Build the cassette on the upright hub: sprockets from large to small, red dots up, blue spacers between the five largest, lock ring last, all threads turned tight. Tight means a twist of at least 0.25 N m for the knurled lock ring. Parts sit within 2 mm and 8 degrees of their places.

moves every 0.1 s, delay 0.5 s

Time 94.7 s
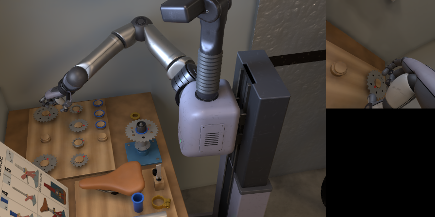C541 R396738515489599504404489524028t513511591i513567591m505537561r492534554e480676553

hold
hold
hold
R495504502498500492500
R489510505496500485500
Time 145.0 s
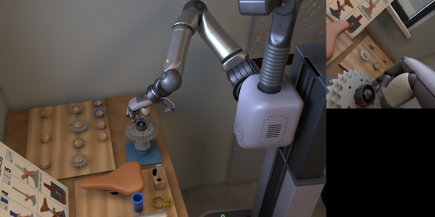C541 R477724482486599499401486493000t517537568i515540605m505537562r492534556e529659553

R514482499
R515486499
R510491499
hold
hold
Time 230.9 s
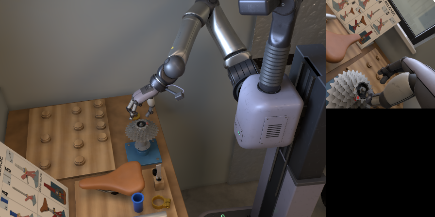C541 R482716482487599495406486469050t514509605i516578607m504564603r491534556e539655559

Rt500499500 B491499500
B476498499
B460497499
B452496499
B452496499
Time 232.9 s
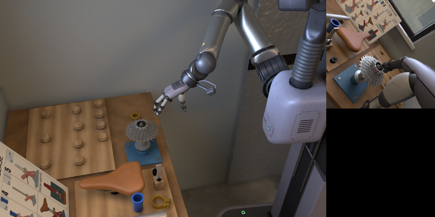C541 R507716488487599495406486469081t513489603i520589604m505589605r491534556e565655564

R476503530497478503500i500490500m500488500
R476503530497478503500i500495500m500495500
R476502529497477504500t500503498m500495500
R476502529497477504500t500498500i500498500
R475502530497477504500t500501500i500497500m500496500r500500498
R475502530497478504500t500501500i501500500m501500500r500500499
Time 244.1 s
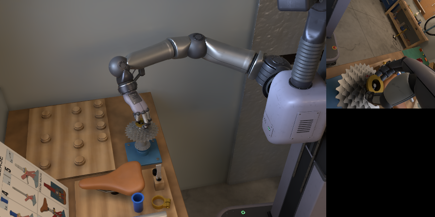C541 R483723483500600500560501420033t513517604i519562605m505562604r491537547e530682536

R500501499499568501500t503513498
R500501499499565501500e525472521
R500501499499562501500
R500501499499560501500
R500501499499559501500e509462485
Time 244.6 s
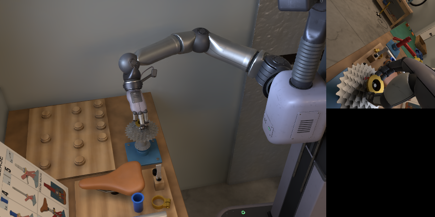C541 R483723483499600502518502402033t511517604i520562605m506563604r491537547e535681548

R500501499499560501500
R500501500500563501500
R500501500500567501500t504512498i499492499e492471455
R499501501501570501500
R500501501501572501500
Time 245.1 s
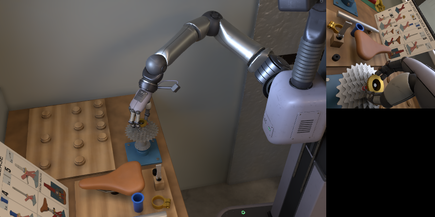C541 R483723482500600501432501427033t512518604i520562605m506564604r491537547e545669556

R500501501501572501500
R501501501501572501500
R501501501501572501500
R501501501501573500500e483519446
R501500500501566500500t500508498i499496499m500496499
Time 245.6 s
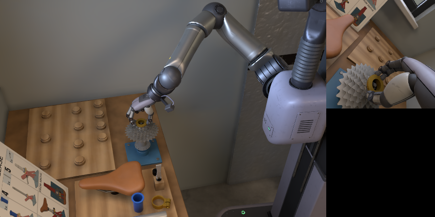C541 R482723482500600500402500519032t513518604i520562605m506564604r491537547e543654537

R502501500501544500500t500502500i500499500m500499500
Rt500499500i500501500m500501500
R503500499500506500500t501498500i500503500m500503500
R502500499500494500500t501497500i500504500m500504500
R502500499500472499500t501497500i500504500m500504500e506489518
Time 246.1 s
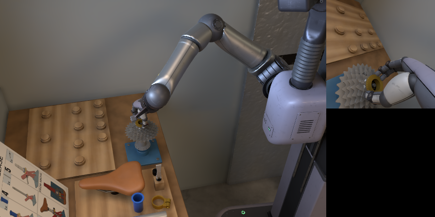C541 R482723482499600500457500590033t514517605i520562605m506563604r491537547e538655516

R501500500500451499500t500497500i500504500m500504501
R501499500500436499500m500501500e515480545
R502499500500431500500i500501500m500499500
R502499499500429500500m500498500e516492558
R502499499500429500500
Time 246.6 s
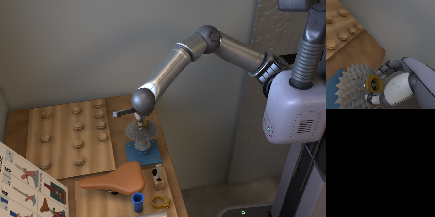C541 R482723482499600500492499600037t514514605i520564605m506565604r491537547e536659510

R502499499500429500500e514511563
R502499499500430500500r500499502
R502499499500432500500r500499503
R502500499500435500500e506532544
R501500499500438500500
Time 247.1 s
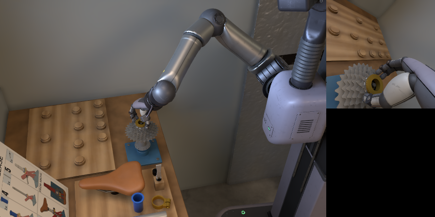C541 R482724482500600501420500560043t514511605i520568605m506567604r491537547e541653527

R500500499500441500500m500499500e494543526
R500500500500442500500
R500500500499440500500
R500500500499438500500
R500500499499434500500e474531478
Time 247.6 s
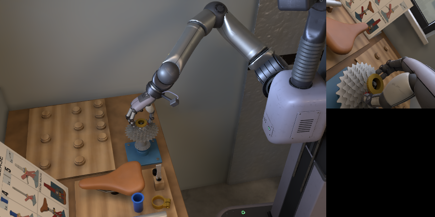C541 R483723482500600501406501465043t514511605i520568605m506567605r492536549e546660550

R501500499500431500500
R501500499499428500500
R501499499499433499500t498505500i499495500m500496501r500498506
R501499498499454499500m500501501
R502499499500476500500t499505500i500495500
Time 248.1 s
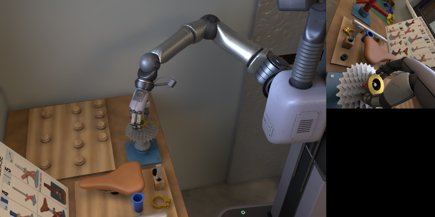C541 R483723483500600501465501406043t514511605i520568605m506566605r492536550e542676556

Rt500501500i500499500m500499500
R501499500501499501500t500506499i500498499m500496499r500500499
Rt500509498i499496499m500493498r500500497
R501500499500507500500t500508499m500495499
R501500499500526500500t500508499i500496500m500495499e511499527
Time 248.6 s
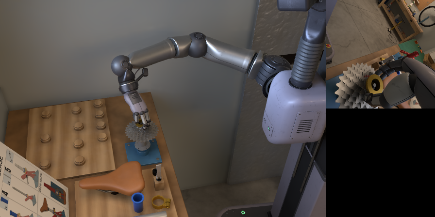C541 R482724482500600500555500417038t513514605i520565606m505565605r492534554e530683538

R501500499500548500500t500510499r500500498
R501500499501564501500t502511498i500496500m499494499r500500498e528491553
R501501499500570501500t503513498i499495500m499492499r500500498
R500501499499571501500
R500501498499569501500i499495499m500490498r500500498e529461520
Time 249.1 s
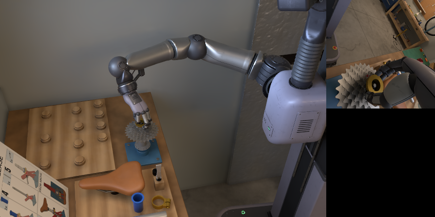C541 R482723483500600501559501420034t513516604i520562605m506564605r492534553e530683536

R500502498499565501500e526442498
R500502499499560501500t504511498i499496499m499491498r500501498e523432478
R500501500499558501500m499493498r500501498
R499501502500558501500t505513497
R499501503500559500500m499491498r500501499e513450443
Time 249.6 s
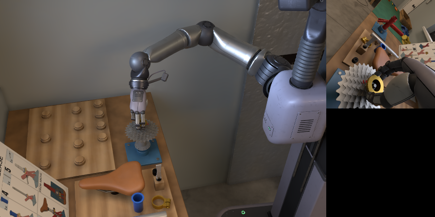C541 R483723482500600502471502404033t511517604i520561606m506565606r492534551e542675556

R499501502501562501500i499496499m499490498r500501499
R499501502501564501500i499494499m499490498e502475437
R500501502501550501500t502511498m499490498r500501499
hold
R502501502500512500500
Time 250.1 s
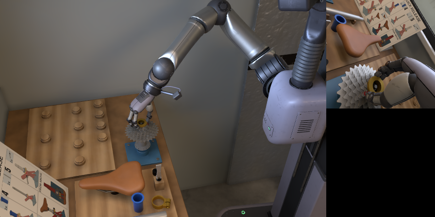C541 R483723481500600500412500452033t512517604i520560605m506565605r492535548e549653546

hold
R502501502t501512498m499489497
hold
R502501502501511500500
R501501502501533500500
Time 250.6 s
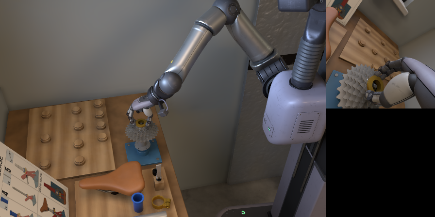C541 R482723481499600500403499525033t514518604i520561605m506565606r492536547e551642524

R501500502500554500500e490507455
R501500501500567500500
R502501501500571500500t499513497m500492498e481524452
R503500501500572500500
R503500500501561500500t500507499i499498500m500496499
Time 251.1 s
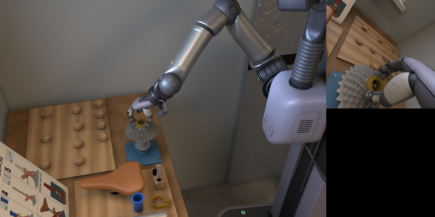C541 R482723482499600500404499529033t514517605i520561605m506565606r492536547e551642523

R503500499501539499500t501501500i500499500m499500500
Rt501499500i500502500m500501500
R503500499500505500500t501497500i500503500m500503500
R503500499500490500500t501496500i500504500m500505500e502494507
R501500500500467500500
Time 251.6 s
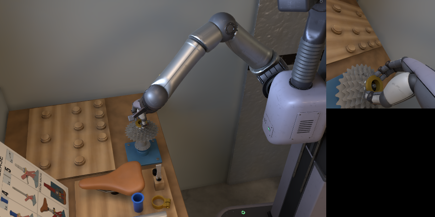C541 R482723482499600500471500596033t514516605i520560605m506564605r492536547e544651502

R501500500500447500500t500497500i500503500m500501500e517473530
R501499500500434500500
R502499499500430500500i500501500e520476548
R502499499500429499500
R502500499500429499500i500499500
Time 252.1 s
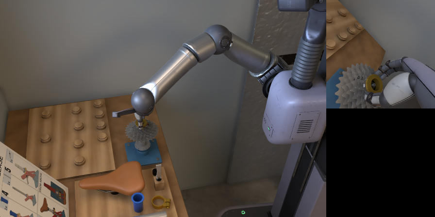C541 R482724482500600501491499600039t515514605i521564605m506567606r492536547e542653499

R502500499500429499500i500501500r500499502e508504566
R502499499500431500500t499500500r500499504
R502499499499435500500i499501500r500499504
R501500499499440500500r500499503e491542565
R500500499500443500500
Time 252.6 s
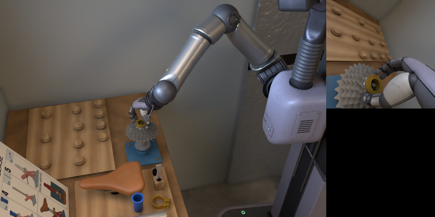C541 R482724482500600501418499557044t515511605i521566605m505568606r492536547e549643515

R500500500500444500500i500499500
R500499501500443501500m500499500
R500499501500440500500
R500499501499437500500
R501499500499433500500e472540484
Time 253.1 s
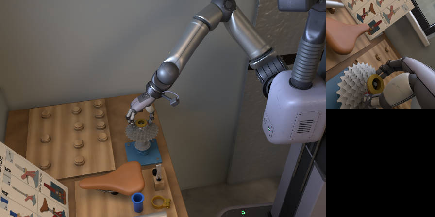C541 R483724482501600500410501456044t514511605i520568605m505568605r492535551e548654547

R501499499499430500500
R501499499499428500500
R501500499499433500500t499505500r500499504
R501499498499454500500
Rt499505500
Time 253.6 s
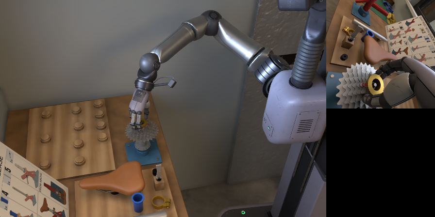C541 R482724483501600502465502406044t514511605i520567605m505568606r492534551e542671554

Rt499501500i500499500m500499500
R502499500t499506499i500496500m500496499r500501500
Rt500508499i499495500m500495499r500500498
R501500499500506500500m500495499
R501500499500526500500t500508499i500496500m500496500r500500498
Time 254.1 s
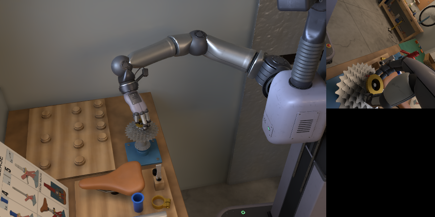C541 R482724482500600501555501417041t513513605i520567605m505567606r492533554e530681537

R501500499501548500500t500509498i500496499m500495499r500500498e520492543
R502500499501564501500t501511498i500495499m500494499r500500498
R501501499500570501500t503512498m499493499r500500498
R501501499499570501500t504513497m499491498r500500498e532473535
R501501499498568501500i499495499r500500498
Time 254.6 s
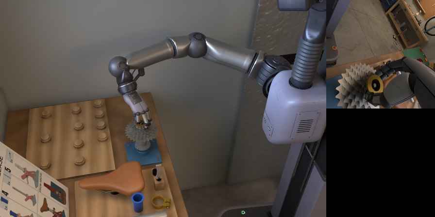C541 R482723483500600500559501419035t513516604i519563606m505564605r492534554e530681536

R500501499499564501500
R500501498499561501500t505513498r500501498
R500501499500559501500
R500501500500558501500
R500501501500559501500
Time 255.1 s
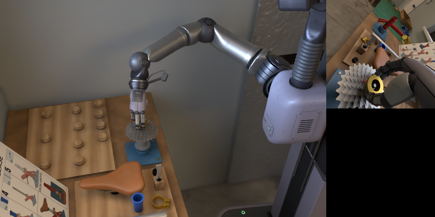C541 R483723482500600502482502402034t511517604i520562605m506565605r492534551e540674553

R500501502500562501500r500501499
R499501503500567501500e507474427
R499500503501571501500
R500500502501573501500e493502435
R501500502501573501500
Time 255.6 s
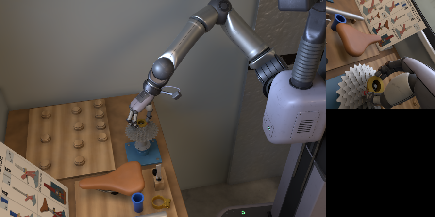C541 R483723482500600501413501452033t512517604i520561605m506565605r492535548e549651545

R501500501501572501500
R502500501500571500500e478529456
R502500500500569500500t500511498i499497500m500493498r500501499
R502500500500550500500t500504500i500499500m500498500r500500499
Rt500499500i500501500m500501500r500499500
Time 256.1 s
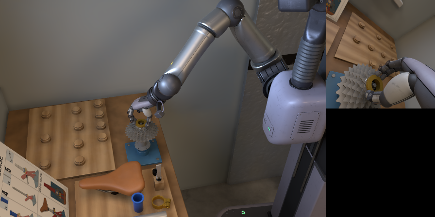C541 R482723482500600500410500543033t515518605i520562605m505564605r492536548e552640515

Rt501498500i500502500m500502500r500499501
R502500500500498500500t501497500i500503500m500504500r500500501
R501500500500478500500t500497500i500503500m500504500e507487510
R501500500500456500500t500497500m500501500
R501500500500439500500t500497500e521469532
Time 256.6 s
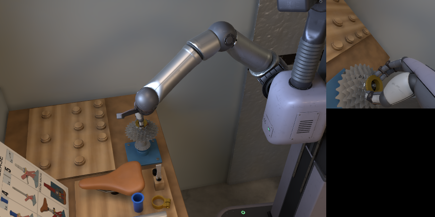C541 R482723482499600500486500599034t514517605i520562605m506564605r492536547e545651497

R502499499500434500500
R503499498500450499500
R502499498500472500500
R501499498500489500500t499500500r500499501
Rr500499502
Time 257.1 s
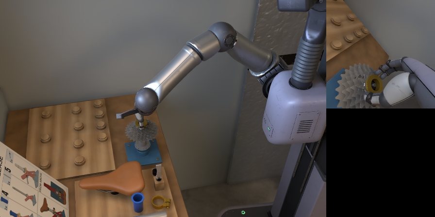C541 R482724482500600501474499597041t515513605i521566605m506568605r492536548e546649499

hold
Rr500500501
hold
hold
R500499500t499500500i499501500r500499503
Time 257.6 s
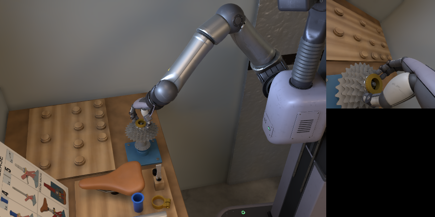C541 R483724482500600500422499562043t515511605i521566605m506567605r492535548e552641509

Rr500499504
Rt498500500r500499505
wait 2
R500500500500478500500e502497520
R500500500500454500500
R501500501500436499500e505499560
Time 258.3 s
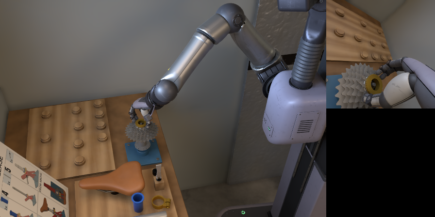C541 R482723482500600500422499562043t514511605i520567605m506567605r492534553e552641510

R503499500500431500500
R503499499500434500500e495524575
R502499498500438500500
R500500500500442500500e485552569
R500500501500444500500
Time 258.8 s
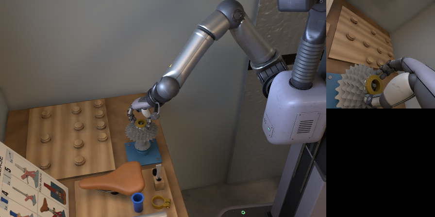C541 R482724482500600500407500536043t513511605i520567605m506567605r492534555e552640515

R500500502500444501500
R500499501500441501500
R500499500500438500500
R500499500500434500500
R500499500499431500500
